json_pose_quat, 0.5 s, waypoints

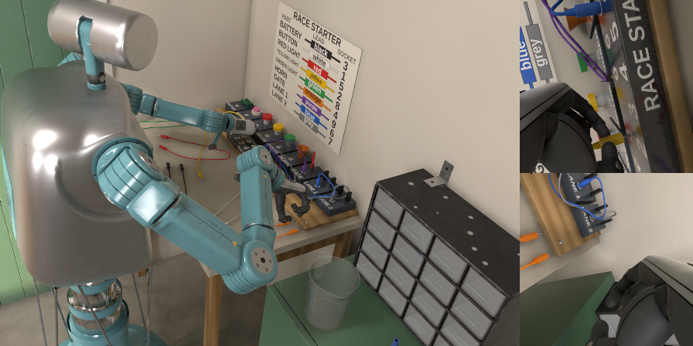R 501 -199 134, 7 -42 -91, 99 16 0, 12, tips 18 28 107, 17 66 108, 6 44 75. L 647 369 67, 44 71 -55, -87 49 -6, 1, tips 17 -35 106, 19 -56 108, 7 -45 63. Base. Camera -137 -1006 994, 44 69 -58, 87 -48 9
{"right": {"position": [0.501, -0.199, 0.134], "rotation": [0.166, 0.634, 0.742, -0.140], "gripper": 0.012, "thumb": [0.018, 0.028, 0.107], "index": [0.017, 0.066, 0.108], "middle": [0.006, 0.044, 0.075]}, "left": {"position": [0.647, 0.369, 0.067], "rotation": [0.424, -0.456, 0.752, 0.218], "gripper": 0.001, "thumb": [0.017, -0.035, 0.106], "index": [0.019, -0.056, 0.108], "middle": [0.007, -0.045, 0.063]}, "base": [0.000, 0.000, 0.000]}

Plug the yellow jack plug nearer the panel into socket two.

{"right": {"position": [0.502, -0.199, 0.134], "thumb": [0.017, 0.027, 0.106]}, "left": {"position": [0.646, 0.370, 0.062], "rotation": [0.423, -0.455, 0.753, 0.218], "gripper": 0.000, "thumb": [0.019, -0.047, 0.100], "index": [0.021, -0.045, 0.101], "middle": [0.007, -0.046, 0.063]}}
